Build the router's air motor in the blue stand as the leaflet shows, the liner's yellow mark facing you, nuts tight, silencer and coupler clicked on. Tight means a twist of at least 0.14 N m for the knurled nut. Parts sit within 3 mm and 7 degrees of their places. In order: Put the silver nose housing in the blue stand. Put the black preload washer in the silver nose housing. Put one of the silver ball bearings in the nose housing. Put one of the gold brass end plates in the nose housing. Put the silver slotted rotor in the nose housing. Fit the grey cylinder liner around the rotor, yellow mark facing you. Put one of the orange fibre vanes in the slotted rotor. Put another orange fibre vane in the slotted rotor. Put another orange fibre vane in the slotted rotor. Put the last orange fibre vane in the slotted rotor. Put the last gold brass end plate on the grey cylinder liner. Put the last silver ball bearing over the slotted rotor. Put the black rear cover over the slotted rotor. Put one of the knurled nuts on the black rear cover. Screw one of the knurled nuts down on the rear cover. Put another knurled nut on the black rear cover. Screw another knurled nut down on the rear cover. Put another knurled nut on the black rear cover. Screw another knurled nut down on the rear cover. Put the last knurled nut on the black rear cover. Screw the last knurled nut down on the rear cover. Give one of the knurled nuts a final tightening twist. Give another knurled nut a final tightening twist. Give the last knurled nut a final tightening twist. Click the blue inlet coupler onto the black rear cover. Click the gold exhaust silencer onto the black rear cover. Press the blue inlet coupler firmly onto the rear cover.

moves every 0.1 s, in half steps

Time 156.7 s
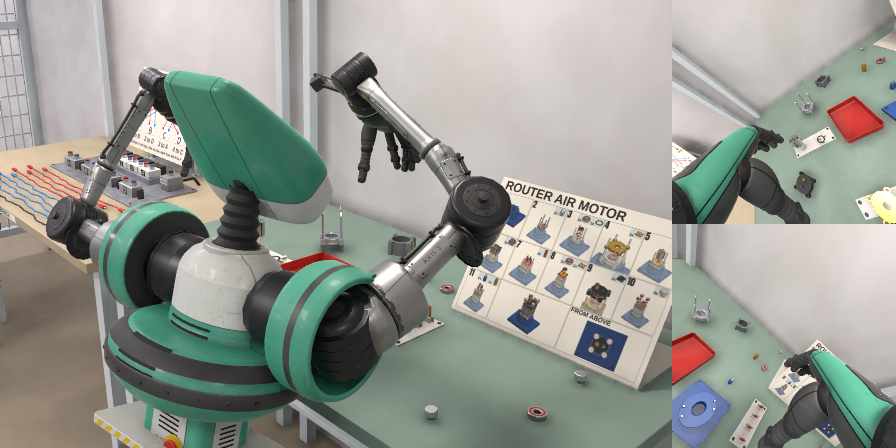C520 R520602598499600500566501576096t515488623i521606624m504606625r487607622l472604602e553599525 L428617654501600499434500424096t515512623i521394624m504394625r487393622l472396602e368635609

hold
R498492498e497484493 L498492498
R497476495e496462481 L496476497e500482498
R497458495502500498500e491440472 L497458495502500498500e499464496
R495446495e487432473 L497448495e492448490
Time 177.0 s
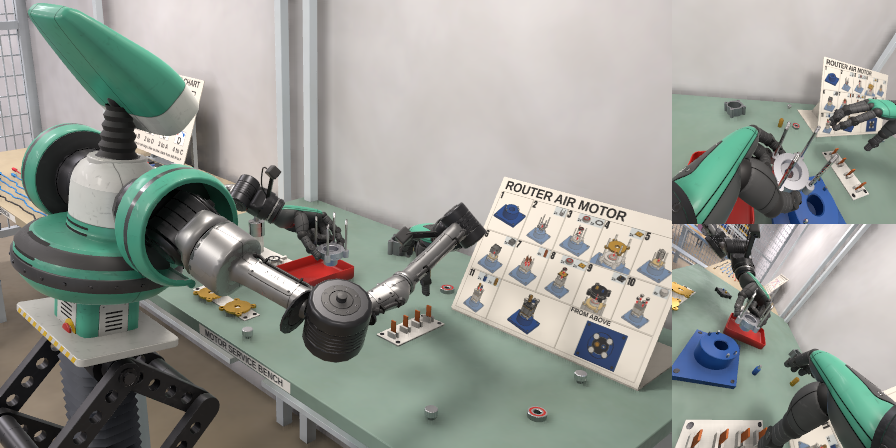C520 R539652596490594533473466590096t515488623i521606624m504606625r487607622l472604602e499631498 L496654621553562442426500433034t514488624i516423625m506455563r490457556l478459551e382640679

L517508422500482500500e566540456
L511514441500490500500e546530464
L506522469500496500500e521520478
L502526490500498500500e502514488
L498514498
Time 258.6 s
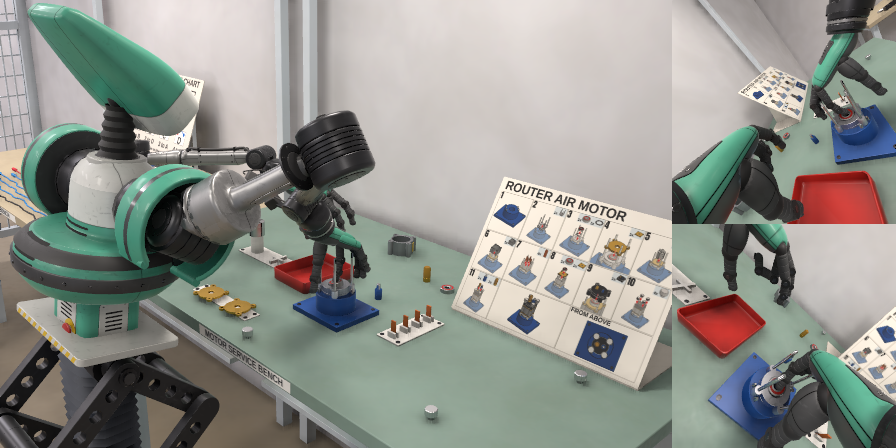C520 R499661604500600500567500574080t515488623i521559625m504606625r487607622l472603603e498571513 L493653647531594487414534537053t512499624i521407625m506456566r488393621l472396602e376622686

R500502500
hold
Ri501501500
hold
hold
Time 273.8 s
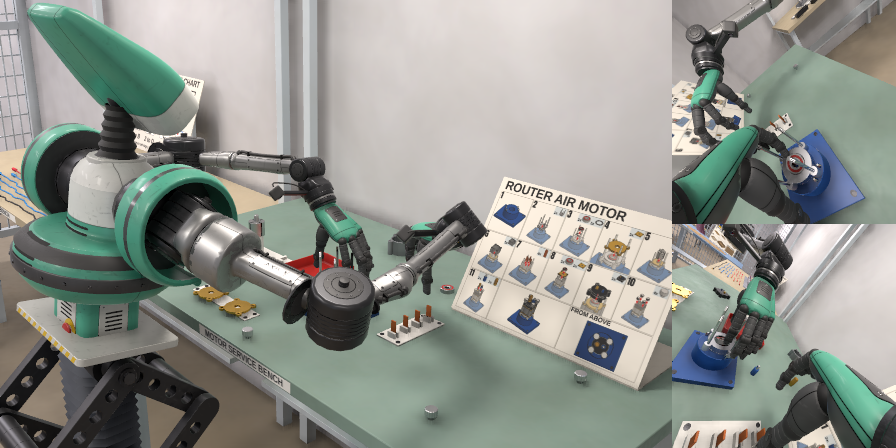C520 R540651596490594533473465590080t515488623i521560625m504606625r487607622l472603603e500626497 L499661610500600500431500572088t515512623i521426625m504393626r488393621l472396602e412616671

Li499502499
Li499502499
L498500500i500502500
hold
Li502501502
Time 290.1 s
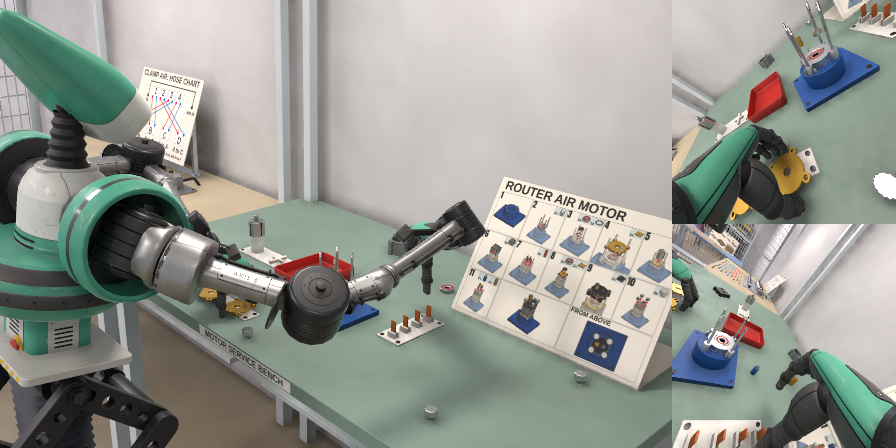C520 R540652596490594533473466590080t515488623i521560625m504606625r487607622l472603603e491630508 L448680606500600500437500423070t515496624i521411625m504411625r488410621l472408608e390616660

hold
hold
L498500500t500496500i500503500m500503500r500503500l500503501
Lt500491500i500509500m500508500r500509500l500508501
Lt500498500i500501500m500501500r500507500l500506501
L500500500t500492500i500503500m500502500r500506500l500505500
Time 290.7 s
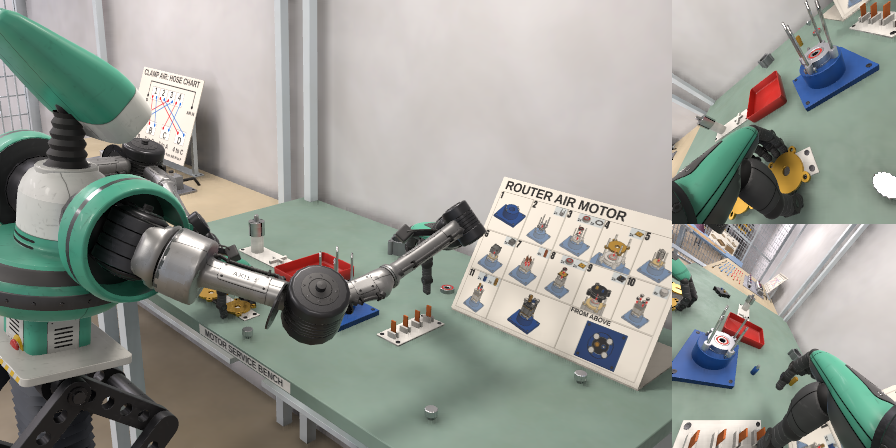C520 R540652596490594533473466590080t515488623i521560625m504606625r487607622l472603603e491630508 L447680606500600500437500423061t515491624i521416625m504416625r488416621l473415610e389617660

Lt501486500i500505500m500503500r500504500l500503500
Lt501483499i500509500
Lm500505500r500503500l500502500
Lt500486498i500508499m500505499l500504500
Li499509499
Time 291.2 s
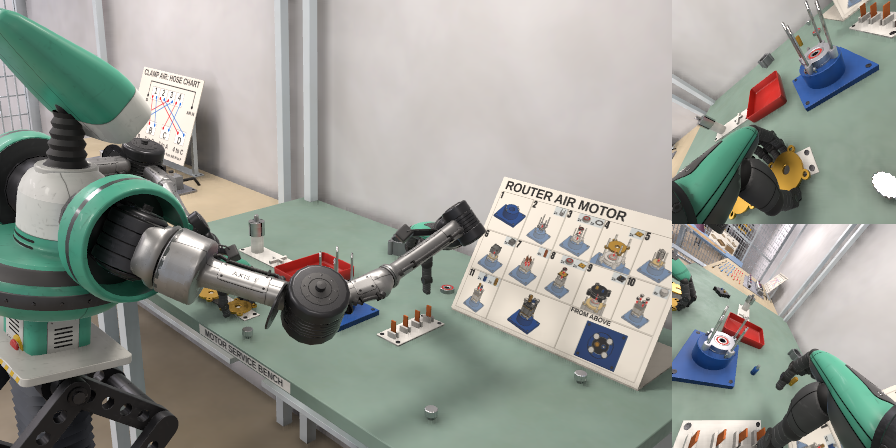C520 R540651596490594533473466590080t515488623i521560625m504606625r487607622l472603603e491630508 L447679606500600500437500423051t516485624i521419625m504419625r488419622l473421610e389617660

Lt500486498m500504499l500503500
hold
L500498500i500509499
L500486500e502486500
L500472500
L500464500
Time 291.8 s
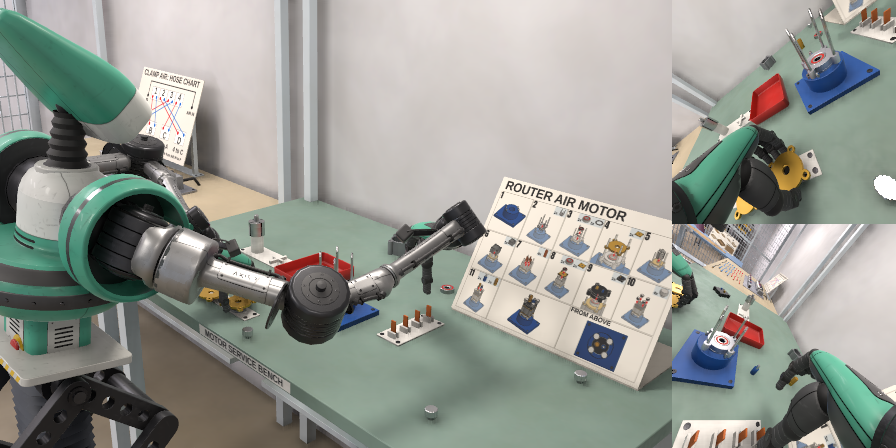C520 R540652596490594533473466590080t515488623i521560625m504606625r487607622l472603603e491630508 L448676606500600500437500423051t516485624i521419625m504420625r488419622l473422610e390614660

L498464500
L498478500
hold
L500498500
hold
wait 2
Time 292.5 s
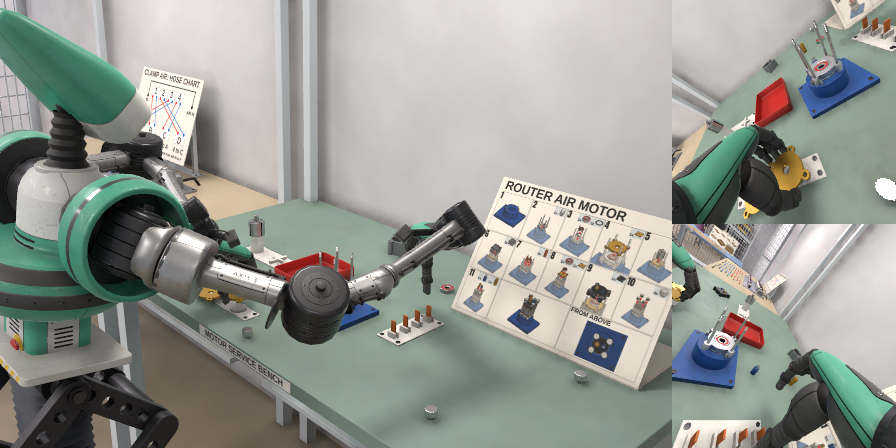C520 R540652596490594533473466590080t515488623i521560625m504606625r487607622l472603603e491630508 L447672606500600500437500423051t516485624i521419625m504420625r488419622l473422610e389613660

L502474498
L506448499500502500500
L525426499500506500500e504462499
L547414499500510500500e512454492
L574414498500514500500e519458485
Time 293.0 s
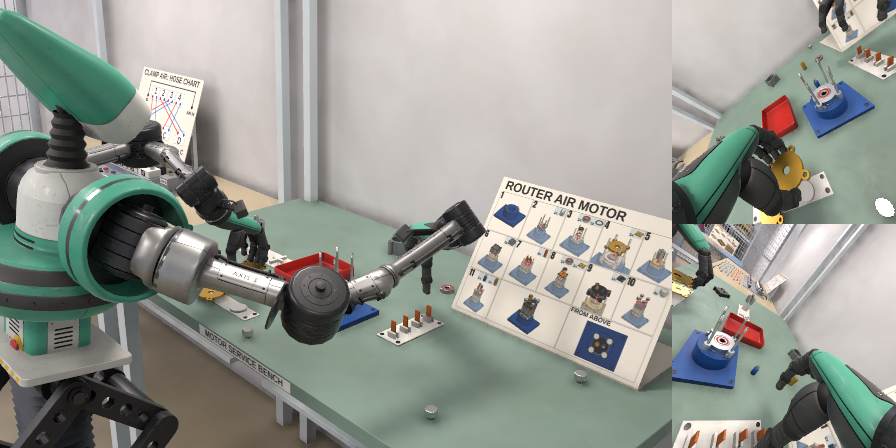C520 R540651596490594533473466590080t515488623i521560625m504606625r487607622l472603603e491630508 L455655606500600501433500426051t515485624i521419625m504420625r488419622l473422610e391606659

L594422500500516500500e530462473
L608434500498516500500
L614446500498516500500
L614460500500514498500
L608476500500512498500
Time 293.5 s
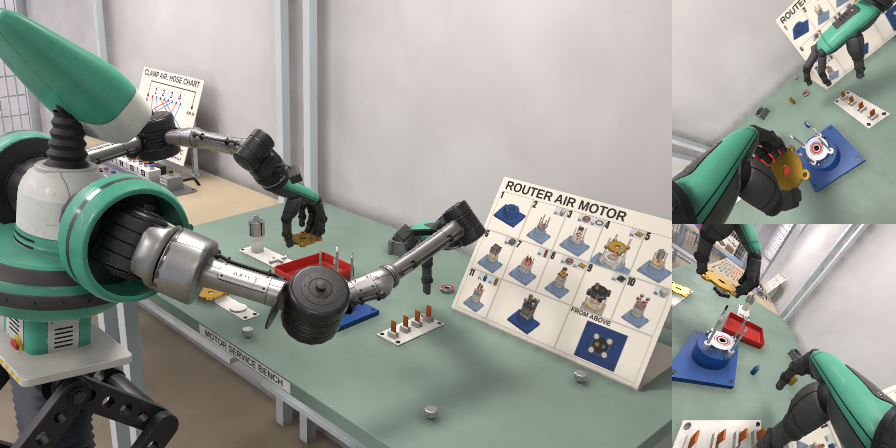C520 R540652596490594532473466590080t515488623i521560625m504606625r487607622l472603603e491630508 L485640606499600500423499437051t516485624i521419625m504420625r488419622l473422610e401599649

L594490500500510498500t499486498m500503500
L575504500501508496500
L545520501
R498498500 L518530501e505506493
L504520501e500504500
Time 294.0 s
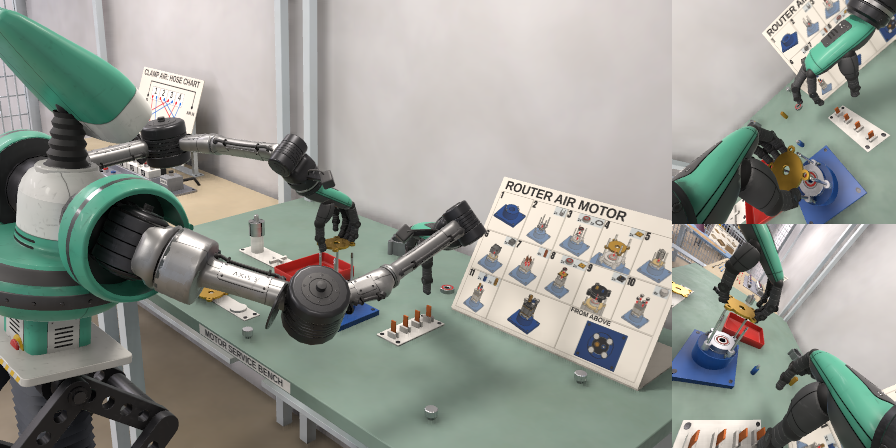C520 R540651596490594533473466590080t515488623i521560625m504606625r487607622l472603603e491630508 L499644606500600500420500440051t515485624i521419625m504420625r488419622l473422610e408600640

hold
L498500500
hold
L500500500
hold
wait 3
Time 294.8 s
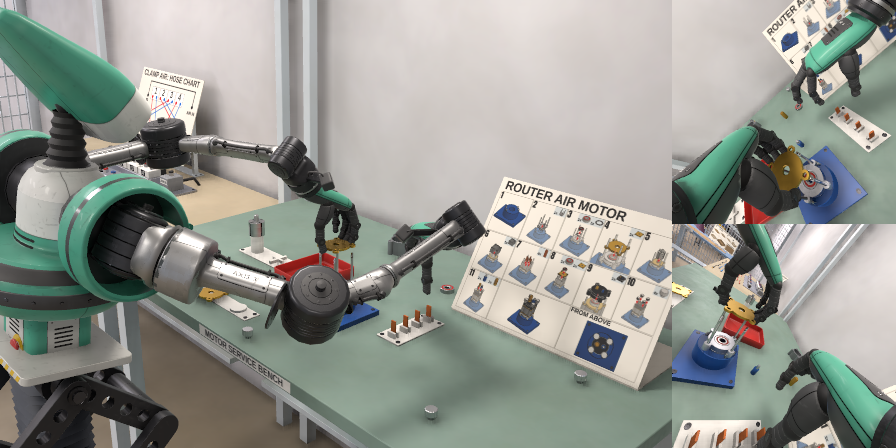C520 R540651596490594533473466590080t515488623i521560625m504606625r487607622l472603603e491630508 L499644606500600500420500440051t515485624i521419625m504420625r488419622l473422610e408601640

L498506498500504500500
L498514498500508500500
L498512500500506500500
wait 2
L500498500
hold
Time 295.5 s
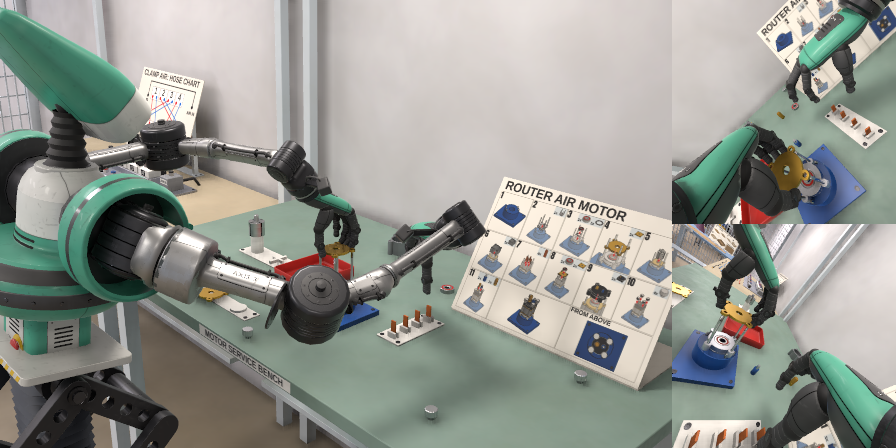C520 R540651596490594533473466590080t515488623i521560625m504606625r487607622l472603603e491630508 L499647605500600500418500443051t515485624i521419625m504420625r488419622l473422610e408602641

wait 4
L500500500
L500502500
L500504500
L500504500
L498504500
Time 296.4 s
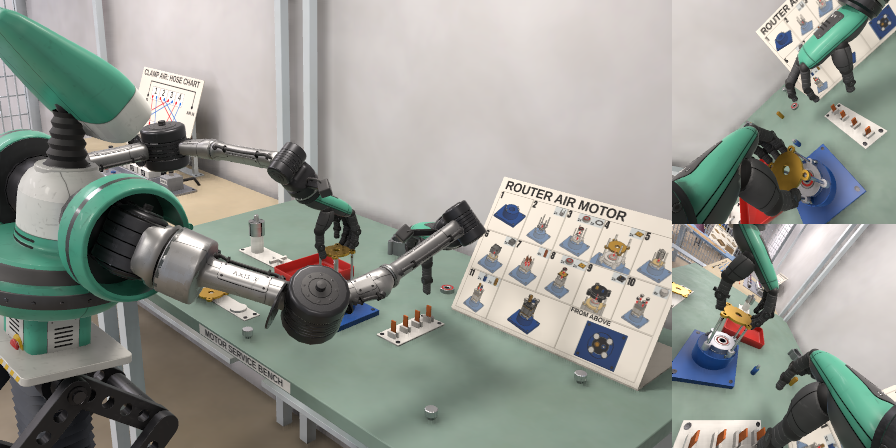C520 R540651596490594533473466590080t515488623i521560625m504606625r487607622l472603603e491630508 L499648606500600500418500443051t515485624i521419625m504420625r488419622l473422610e408602641

L498502500
hold
L500500500t501486498
hold
hold
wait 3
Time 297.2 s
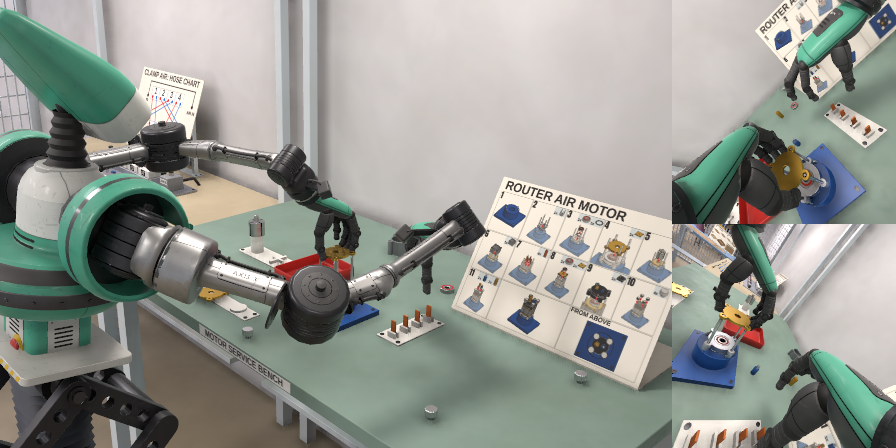C520 R540651596490594533473466590080t515488623i521560625m504606625r487607622l472603603e491630508 L499648605500600500418500443051t515485624i521419625m504420625r488419622l473422610e408603641

L500506500
L500514500
L498510500
L498502500
hold
hold
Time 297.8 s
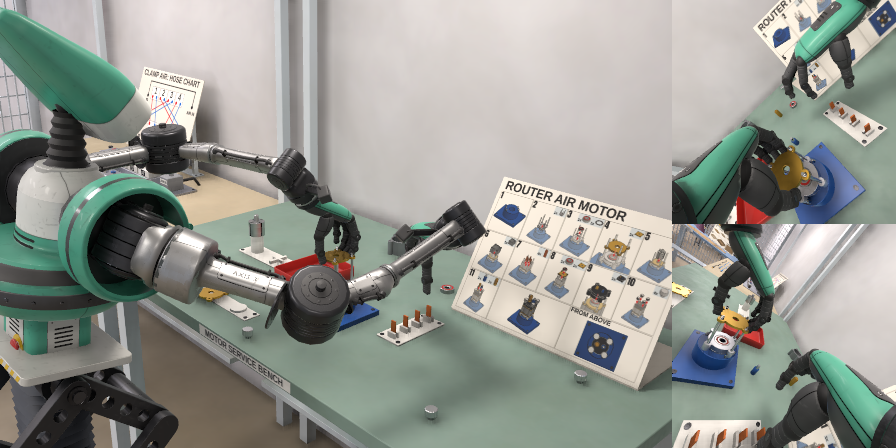C520 R540651596490594533473466590080t515488623i521560625m504606625r487607622l472603603e491630508 L499650605500600500418500443051t515485624i521419625m504420625r488419622l473422610e408604641

L500512500
L500526500
L500534500
L500534500
L500534500e500510502
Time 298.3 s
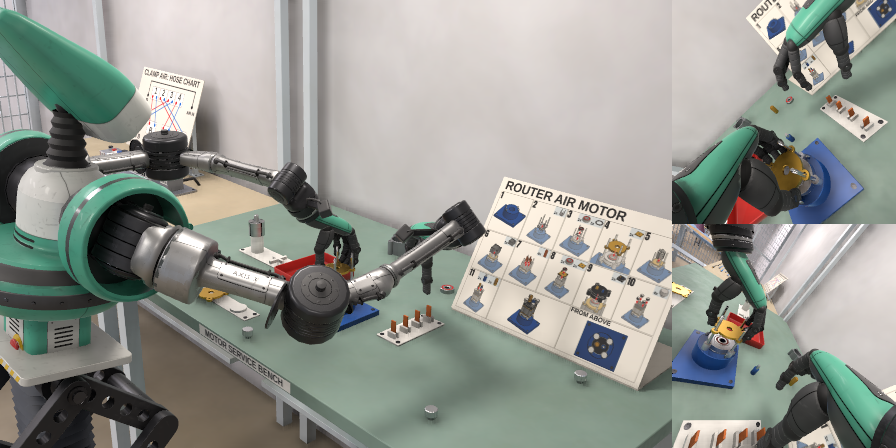C520 R540651596490594533473466590080t515488623i521560625m504606625r487607622l472603603e491630508 L499658606500600500418500443051t515485624i521419625m504420625r488419622l473422610e408607642

L500532500
L500530500
L500524500
L498514500
hold
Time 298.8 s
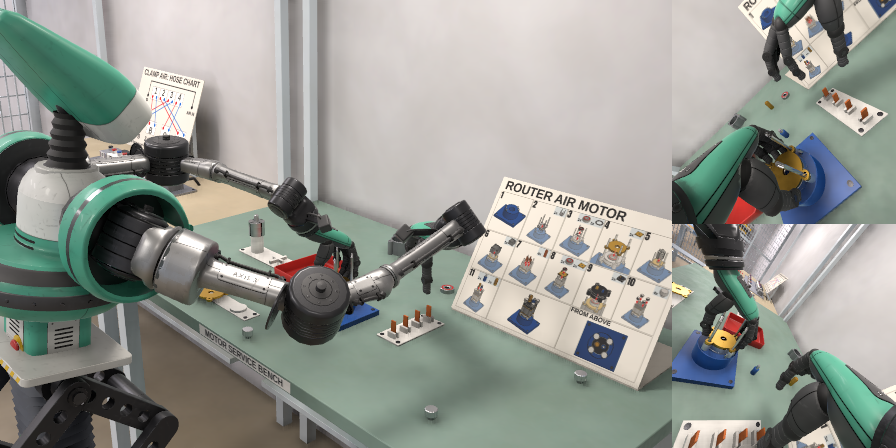C520 R540651596490594533473466590080t515488623i521560625m504606625r487607622l472603603e491630508 L499665605500600500418500443051t515485624i521419625m504420625r488419622l473422610e408610642

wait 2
L500498500t500493499i500504500m500501500r500501500
Lt500501500i500501500m500501500r500501500
L500496500i500499500m500499500r500499500l500499500
Lt500501500i500498500m500498500r500498500l500498500
Lt500501500i500497500m500497500r500497500l500497500
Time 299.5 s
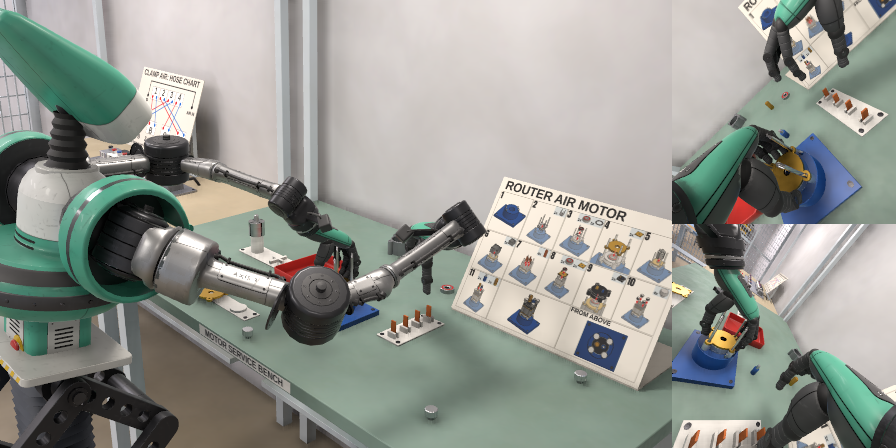C520 R540651596490594533473466590080t515488623i521560625m504606625r487607622l472603603e491630508 L499664606500600500418500443054t515487624i521418625m504419625r488418622l472422610e408610642

Lt500502500i500497500m500497500r500496500l500496500
Lt500507500i500495500m500494500r500494500l500493500
L500496500t500506500m500496500r500496500
L498480500i500498500l501496500
L498464500l501498500
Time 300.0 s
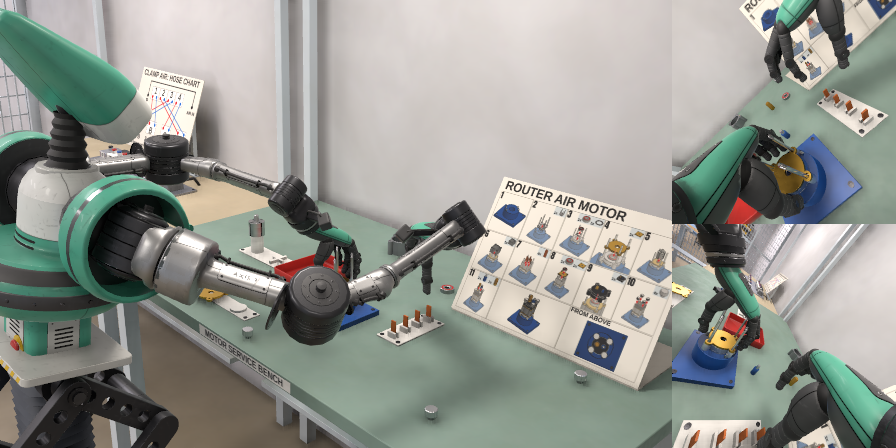C520 R540652596490594533473466590080t515488623i521560625m504606625r487607622l472603603e491630508 L499663606500600500418500443066t515494624i521413625m504413625r488412622l472413610e408609642

L500448500l500497499
L500438500e498468500
L498434500e498464498
L498434500
L498442500
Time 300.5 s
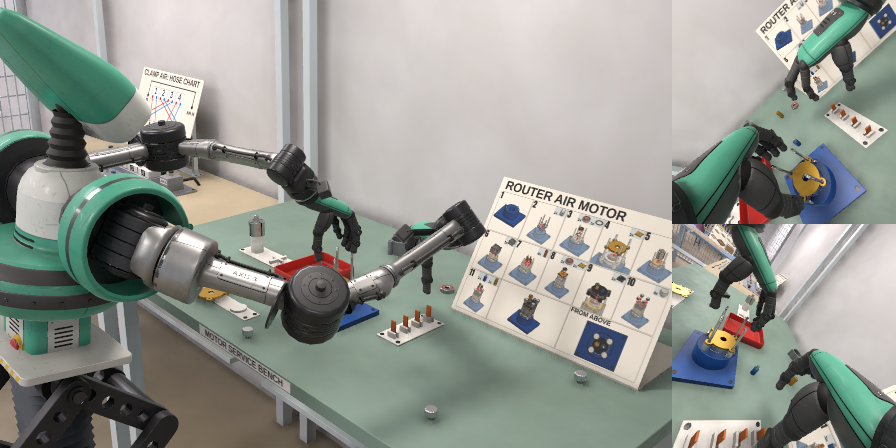C520 R540651596490594533473466590080t515488623i521560625m504606625r487607622l472603603e491630508 L499646606501600500418501443066t515494624i521413625m504413625r488412622l473414610e408602641

L500454498
L500472500
L500490500
hold
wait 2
Lt500502500i500497500m500498500r500501500
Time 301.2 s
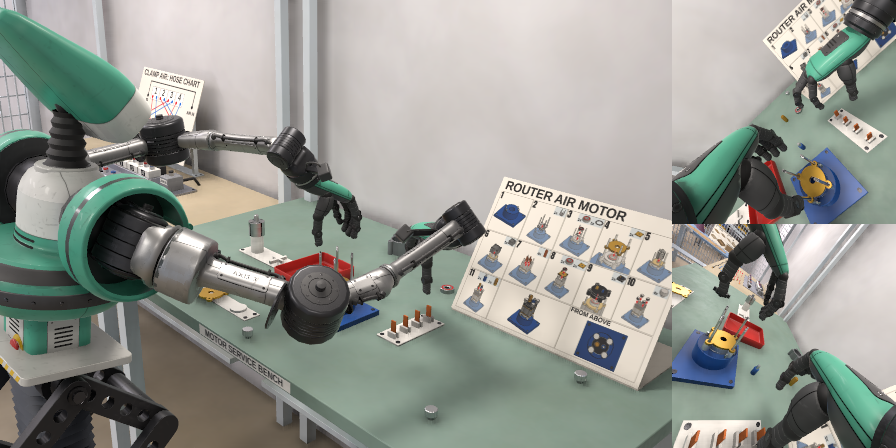C520 R540651596490594533473466590080t515488623i521560625m504606625r487607622l472603603e491630508 L499640606500600500418500443066t515494624i521413625m504413625r488412622l473414610e408599641

Lt500507501i501491501m501494501r500516496l500504501
Lt500514500i502485500m502487501r501540479l504530496
Lt500515499i502486499m502484500r502543459l506547474
Lt500511498i502491498m502487499r502529451l505539452
Lr502510466l501516457
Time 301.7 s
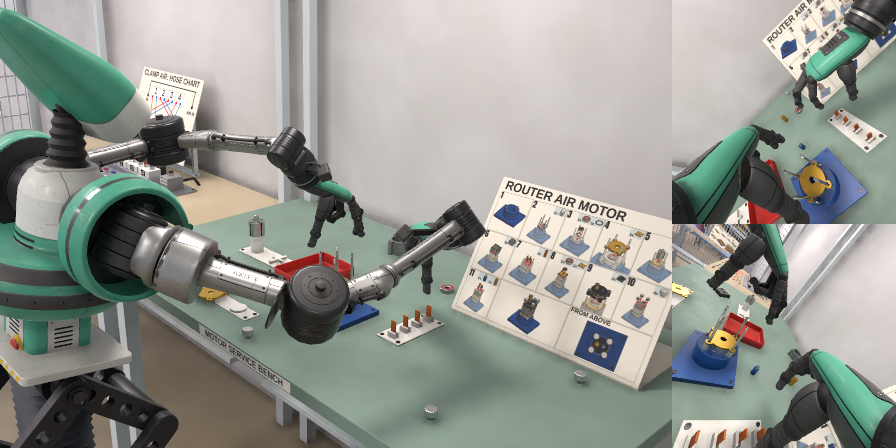C520 R540651596490594533473466590080t515488623i521560625m504606625r487607622l472603603e491630508 L499640606500600500418500443096t515511623i524395625m506395626r489460575l479464575e408599641

Lr501501485l500499475
Lr500500495l500499494
L498498502t500493501i500503501m500502500l501499496
L489490514t500487501i500508501m500508500r500500499
L479484533t500484501i500512501m500512500
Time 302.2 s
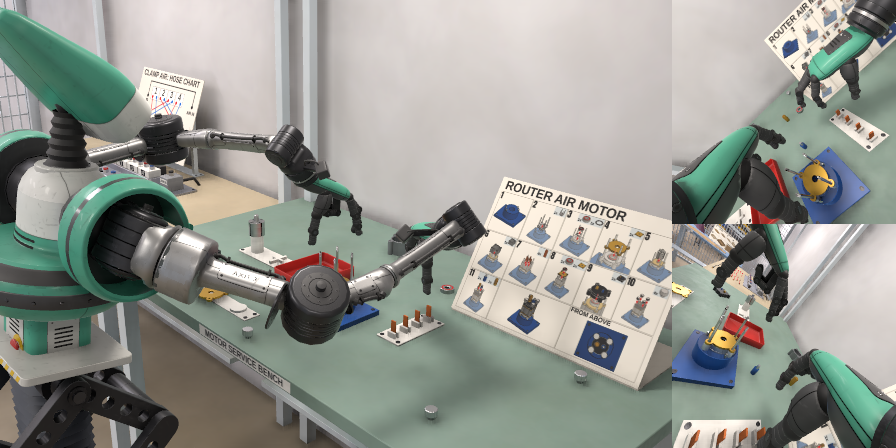C520 R540652596490594533473466590080t515488623i521560625m504606625r487607622l472603603e491630508 L498639608500600500418501443088t515503624i524401626m506399625r490460566l479461560e407599642

L467484557502498502500t500487500i500512500m500512500
L455490575t500489500i500511500m500512500e453494554
L448496590504496503500i500511500m500512500e442496560
L443500597504496503500t500492500i500502500m500503500e433502560
L440502598504496503500t501481498i499507500m500507499r500499498l500500498e428500555
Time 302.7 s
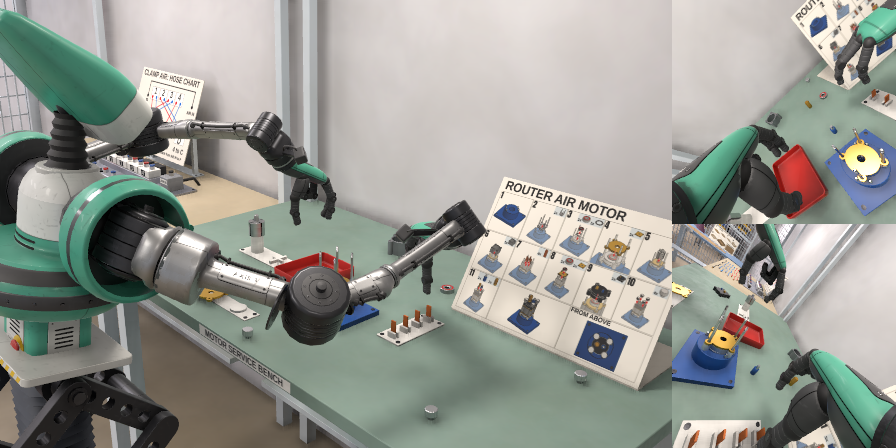C520 R540651596490594533473466590080t515488623i521560625m504606625r487607622l472603603e491630508 L485637630499600503419501441058t515487624i524414626m506414625r490460566l479461559e393598657

L438506600505496505500t500499500i500502500m500503500r500499500l500501500
L440508600505494505500t500493499i500507499m500507499r500500499l500500499
L440510598505494505500t499510501i500500499m500500501r500500501l500500501
L442510599505494505500i500499500m500499500e429504531
L442512599505496505500e426502526
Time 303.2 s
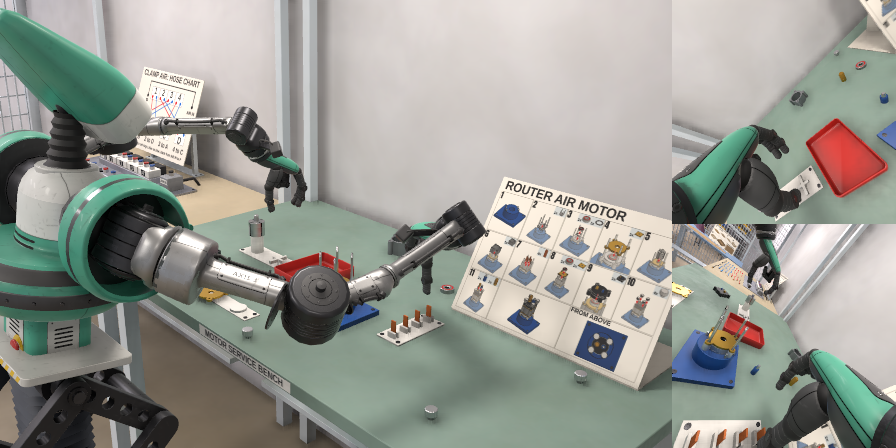C520 R540652596490594533473466590080t515488623i521560625m504606625r487607622l472603603e491630508 L468640658495600507422501437055t515487624i524418625m506418625r490459566l479461559e373600668

L440514598503496505500
L441516596503496505500
L446520589504496503500
L452520580504496503500
L461524566e460506505
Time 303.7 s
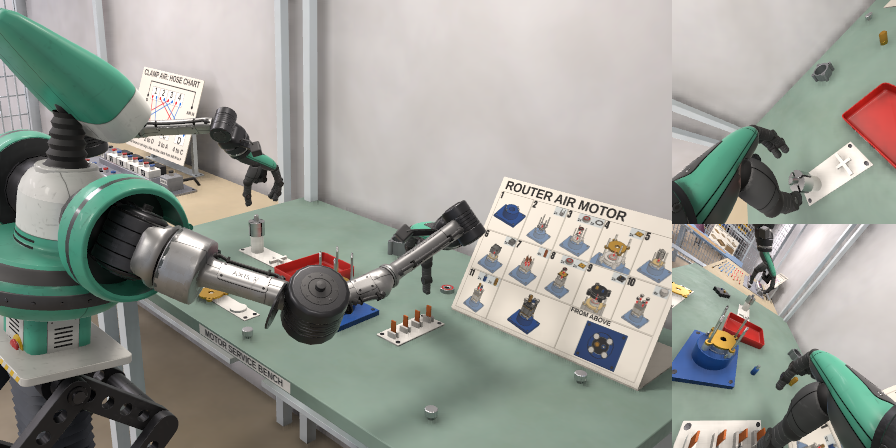C520 R540651596490594533473466590080t515488623i521560625m504606625r487607622l472603603e491630508 L454645683491599510425500434056t514489625i524418625m506417625r490459566l479461559e355604673

L470526549502498500500
L483526527502498500500
L494528509
L500518502
hold
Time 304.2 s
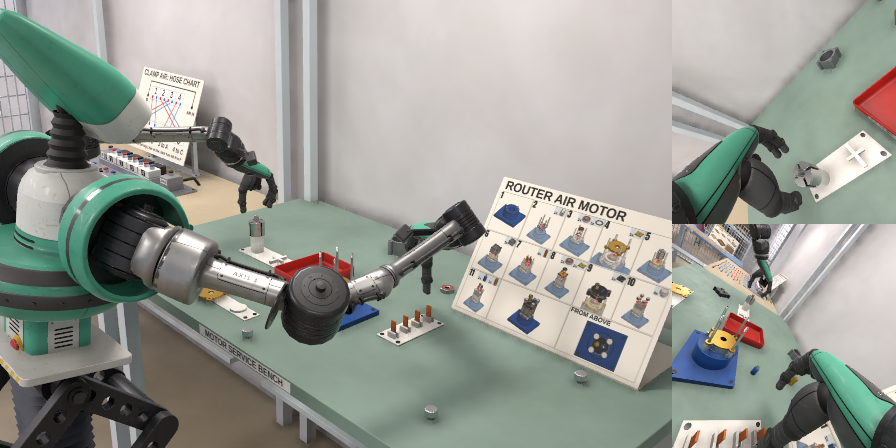C520 R540651596490594533473466590080t515488623i521560625m504606625r487607622l472603603e491630508 L451652688491599510425500434056t514489625i524418625m506417625r490459566l479461559e350606673

hold
hold
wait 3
L500514498
L501528496
L501534496
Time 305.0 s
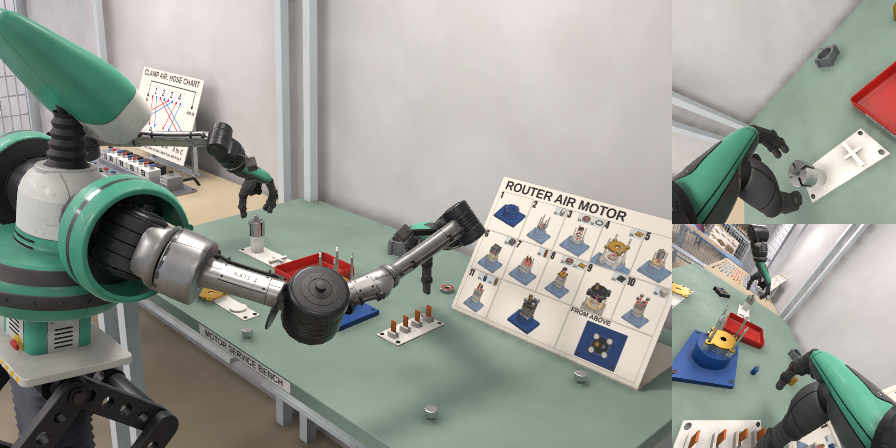C520 R540651596490594533473466590080t515488623i521560625m504606625r487607622l472603603e491630508 L451655687491599510425500434056t514489625i524418625m506417625r490459566l479461559e351607673

L500534498
L500530500
L500522500
hold
L498502500
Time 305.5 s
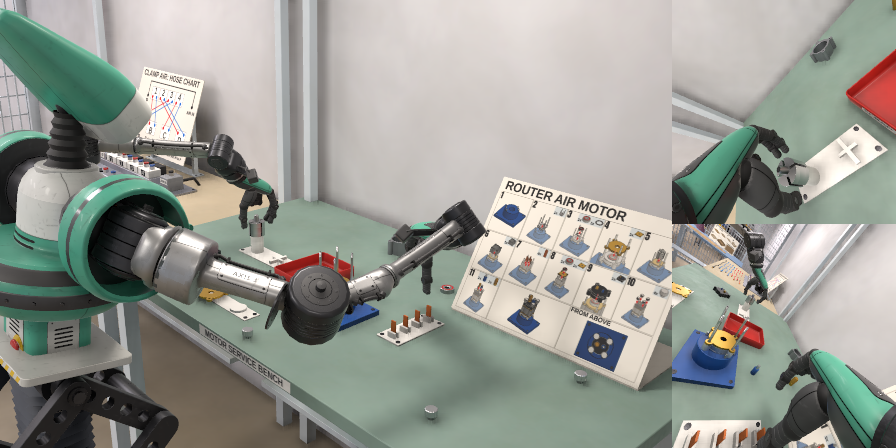C520 R540651596490594533473466590080t515488623i521560625m504606625r487607622l472603603e491630508 L451661687491599510425500434056t514489625i524418625m506417625r490459566l479461559e351610673

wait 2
Lt501497500i500503500m500503500
Lt501491500i500508500m500508500
Lt500488500i500512500m500512500
Lt500498500i500501500m500501500
Lt500492498i500504499m500503499r500500499l500500499
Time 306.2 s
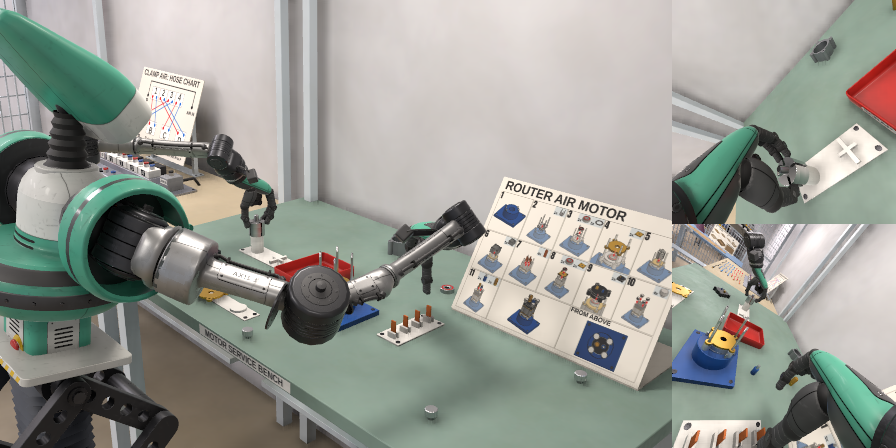C520 R540651596490594533473466590080t515488623i521560625m504606625r487607622l472603603e491630508 L451661687491599510425500434038t515480625i524427626m506427625r490459566l479461559e351610673

Lt500498500i500504500m500504500r500501500l500500501
Lt500497500i500505500m500504500
Lt500500501i500499500m500499500r500500501
Lt501490498i499502499m500501499r500499499l501500498
Lt502482495i499506498m500505498r500500497
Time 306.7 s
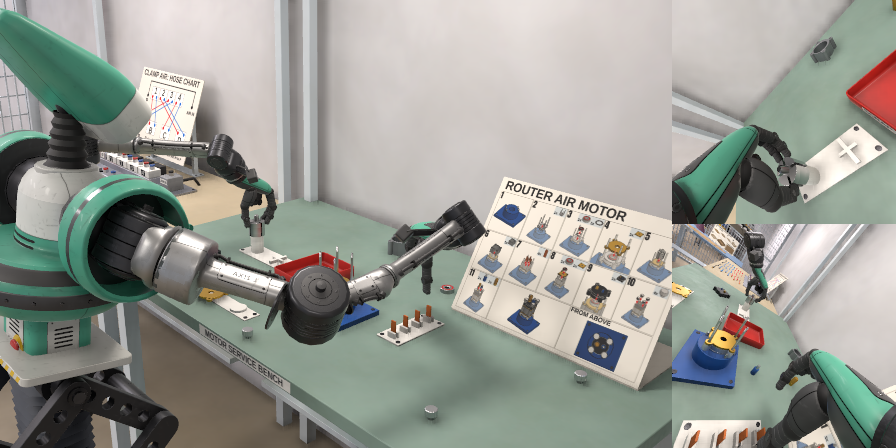C520 R540651596490594533473466590080t515488623i521560625m504606625r487607622l472603603e491630508 L451661687491599510425500434036t515478625i524427625m506427625r490460566l479461560e351610673

L500498500t502480494i499509498m500509497r500500497
L500488500t501482495i499510498r500500497l501500497
L500474500t501482495i499512498m500511497r500500497
L500464500
L500458498r500500497l500500498e500480500
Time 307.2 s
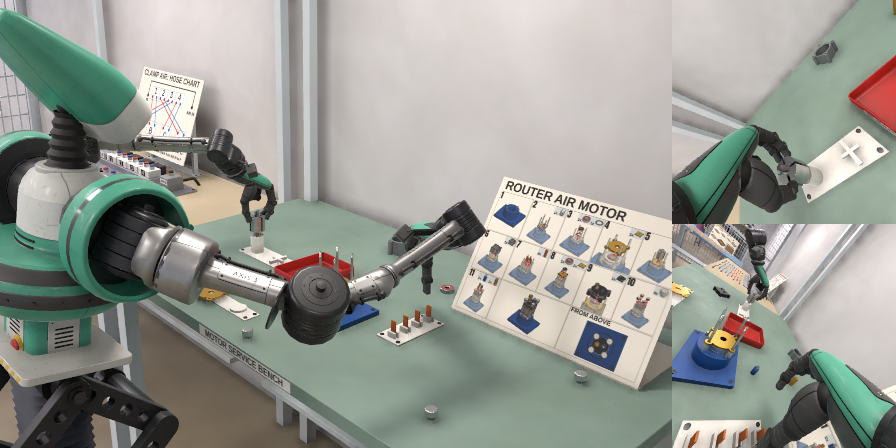C520 R540652596490594532473466590080t515488623i521560625m504606625r487607622l472603603e491630508 L451657687491599510425500434033t515476624i524428625m507428625r491460561l479461556e351609673

L500458498
L500460498t501481495r500500497l500500498
L500462500
L498466500i498510498m499509498r499499498l500499498
L498478498
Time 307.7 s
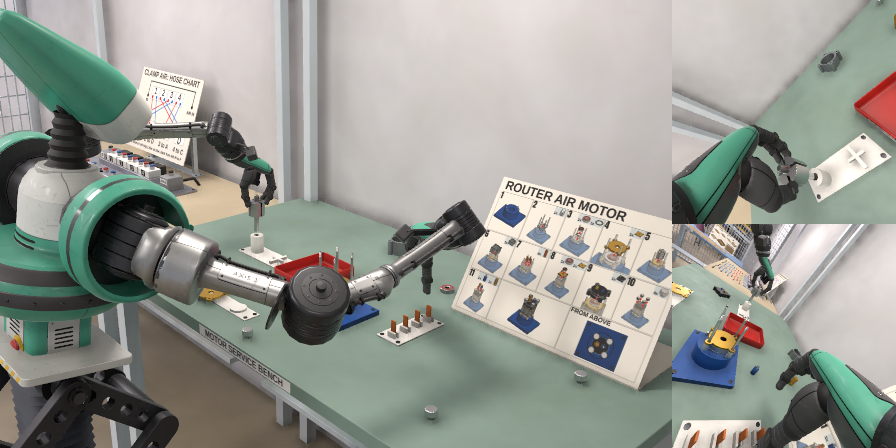C520 R540651596490594533473466590080t515488623i521560625m504606625r487607622l472603603e491630508 L451648687491599510425500434033t515476624i524428625m506428625r491460558l479460553e351605673

Lt501482496
L500496500t501483496i499510498r500499499l500499499
Li499509498m500508497
L500494498t501484496r500499499l500499499
L504480491i499508498m500507498r500498499
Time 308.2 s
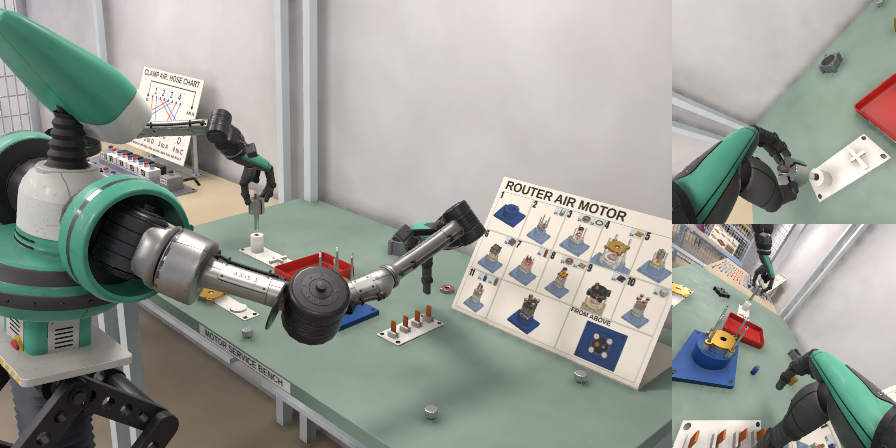C520 R540652596490594532473466590080t515488623i521560625m504606625r487607622l472603603e491630508 L451647687491599510425500434033t515476624i523428625m506428625r490459556l478459551e351604673

L510464478t501485496
L527458454
L542458431t501484496e553474492
L552460412
L557464403
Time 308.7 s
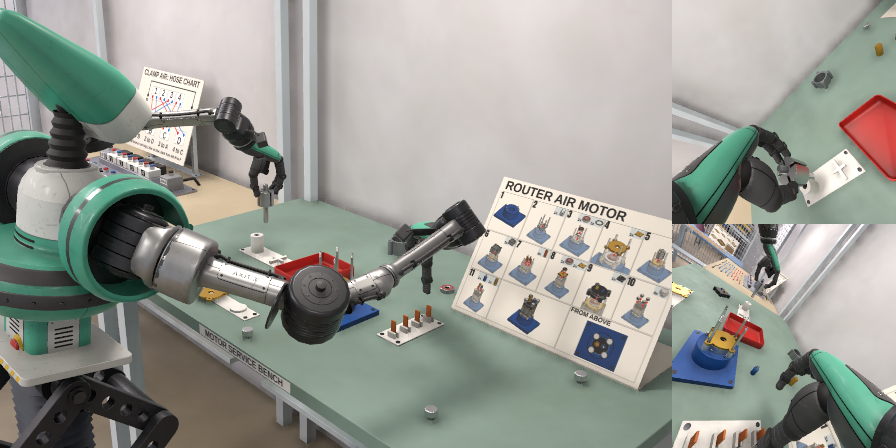C520 R540651596490594533473466590080t515488623i521560625m504606625r487607622l472603603e491630508 L459637673491599511425500434033t515476624i523428625m506428625r490457556l478459551e362599671

L558466399
L558468399e579472469
L560470400
L560472400500502500500
L559472397
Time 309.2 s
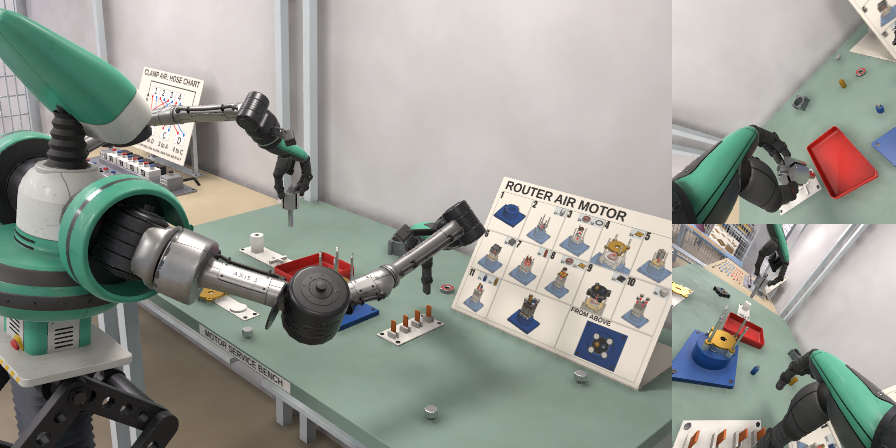C520 R540652596490594532473466590080t515488623i521560625m504606625r487607622l472603603e491630508 L476629646490599511425500434033t515476624i523428625m506428625r490457556l478459551e385594661

L559474397e579480438
L561478398e575476429
L561480398
L559484395e565484415
Re500500500 L556492401e554476411
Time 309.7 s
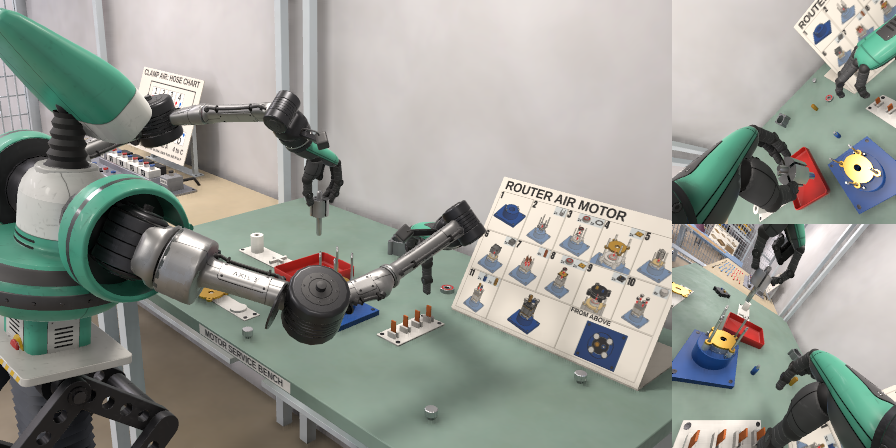C520 R540652596490594532473466590080t515488623i521560625m504606625r487607622l472603603e491630508 L492624617490599511425500434033t515476624i523428625m506428625r490457556l478459551e405588641

L543520425e540492432
L528548452e526514460
L512564480e514536492
L503562496t500484496
L500554502
